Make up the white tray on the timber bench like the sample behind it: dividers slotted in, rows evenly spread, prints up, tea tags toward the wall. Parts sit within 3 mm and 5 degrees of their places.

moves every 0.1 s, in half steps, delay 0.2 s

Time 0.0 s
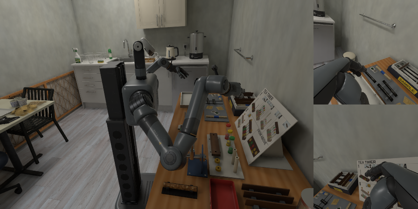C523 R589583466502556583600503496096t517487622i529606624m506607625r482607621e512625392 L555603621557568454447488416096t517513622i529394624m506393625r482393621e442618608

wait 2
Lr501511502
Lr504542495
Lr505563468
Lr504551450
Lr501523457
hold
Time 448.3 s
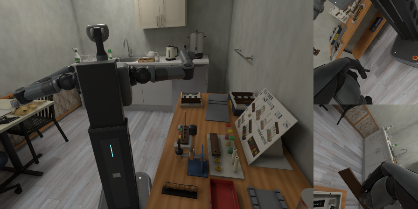C523 R558608649526593528427500568000t517538623i524554625m506554624r486543556e547572536 L348622590493594533404485523025t518482607i527425609m506456575r487460567e295585504

hold
hold
hold
L501500502
R501508502500504500500 L500500500 B500500500
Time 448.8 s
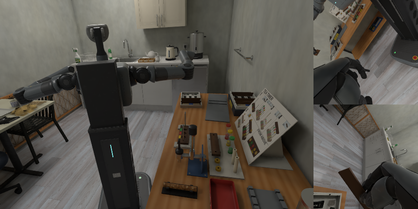C523 R557608650525593528426500568000t517538623i524554625m506554624r486543556e547572536 L348622590493594533404485523025t518482607i527425609m506456575r487460567e295585503

R508530503500518500500
R515554504500534500500
R521574508500548500500m500491496 L500500500
R524586511500556500500
R525590513500560500500
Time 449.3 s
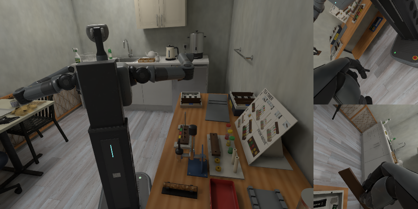C523 R560616650530593523439500580000t517538623i524554625m506554624r486543556e548573534 L348622590493594533404485523025t518482607i527425609m506456575r487460567e295585503

R526588515502560499500
R526586515502558499500
R525580513502554499500
R521564513502542499500
R515542509502528499500
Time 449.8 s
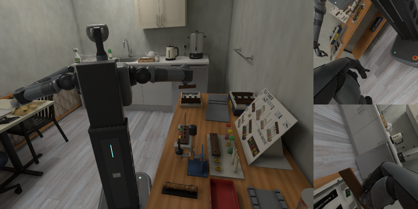C523 R567639653537593504488500599000t517538623i524554625m506554624r486543556e545584539 L348622590493594533404485523025t518482607i527425609m506456575r487460567e295585503

R506520504502514499500
hold
hold
hold
R509500501504502498500
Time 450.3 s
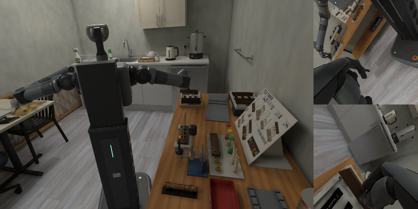C523 R569647654538593499506499600000t517538623i524554625m506554624r486543556e543590542 L348622590493594533404485523025t518482607i527425609m506456575r487460567e295585503

R515500500506504498500
R517500499506506499500
R515498500506504499500
R509500501
R504500500502500499500
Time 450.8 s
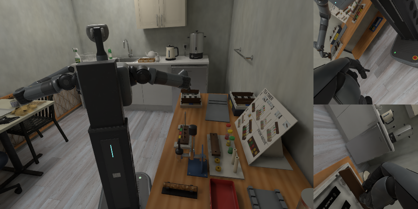C523 R572647654539592501509495600000t517538623i524554625m506554624r486543556e543591541 L348622590493594533404485523025t518482607i527425609m506456575r487460567e295585503

hold
hold
R497506499
R497512499
R500514500
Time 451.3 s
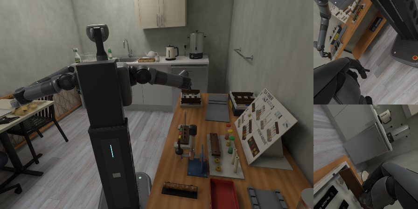C523 R573648655539592502509494599000t517538623i524554625m506554624r486543556e543592541 L348622590493594533404485523025t518482607i527425609m506456575r487460567e295585503

R500510500502502499500
R500510500
R500510500500500500500
R502506499
R502506499
